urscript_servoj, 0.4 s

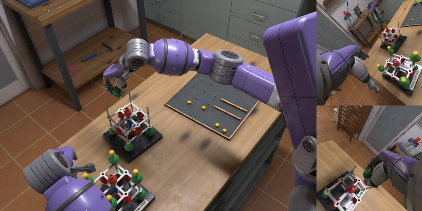R joints 108 32 -67 62 56 -76 34, 700 -232 243, -1 0 -100, 99 -13 -1, 28, tips 15 25 124, 24 67 125, 7 68 125, -10 43 56. L joints 102 25 -44 61 75 -86 -24, 645 132 277, 0 0 -100, -62 79 0, 96, tips 15 12 123, 21 -106 124, 4 -106 125, -13 -107 122. Torso joints 459. Base. Camera 246 419 978, 28 -63 -73, -93 -35 -6
servoj([1.8858, 0.5577, -1.1611, 1.0808, 0.9705, -1.3255, 0.6013]) # right
rq_move(181) # right
set_thumb([0.015, 0.025, 0.124]) # right
set_index([0.024, 0.067, 0.125]) # right
set_middle([0.007, 0.068, 0.125]) # right
set_ring([-0.010, 0.043, 0.056]) # right
servoj([1.7856, 0.4346, -0.7735, 1.0727, 1.3043, -1.5016, -0.4195]) # left
rq_move(0) # left
set_thumb([0.015, 0.012, 0.123]) # left
set_index([0.021, -0.106, 0.124]) # left
set_middle([0.004, -0.106, 0.125]) # left
set_ring([-0.013, -0.107, 0.122]) # left
set_torso([0.459])
set_base([0.000, 0.000, 0.0000])

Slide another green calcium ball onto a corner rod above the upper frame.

servoj([1.9187, 0.3574, -1.1691, 0.8087, 0.9344, -1.2532, 0.5484]) # right
rq_move(220) # right
set_thumb([0.016, 0.036, 0.121]) # right
set_index([0.023, 0.062, 0.124]) # right
set_middle([0.006, 0.062, 0.123]) # right
servoj([1.7854, 0.4345, -0.7734, 1.0735, 1.3046, -1.5016, -0.4186]) # left
